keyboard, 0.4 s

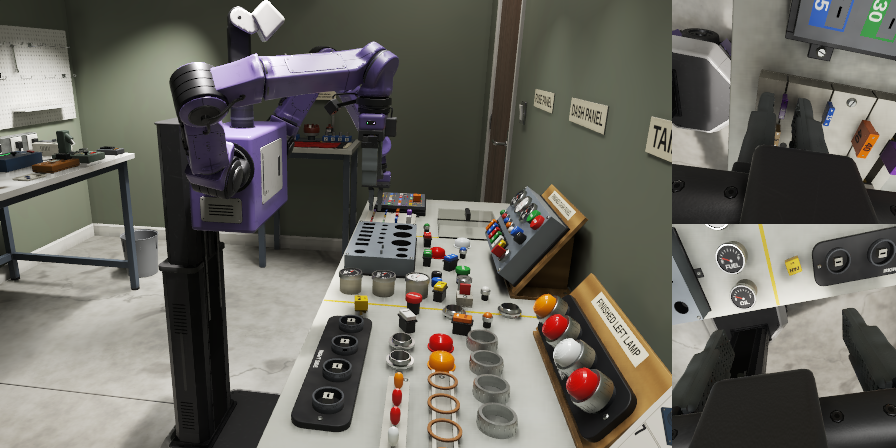R 76 217 1076, 0 100 0, -17 0 -99, 94. L 142 478 1805, -1 100 0, 99 1 -16, 18. Base. Camera 520, 0 29 96, 100 -1 0

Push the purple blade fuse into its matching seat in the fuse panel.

L> f2 w1
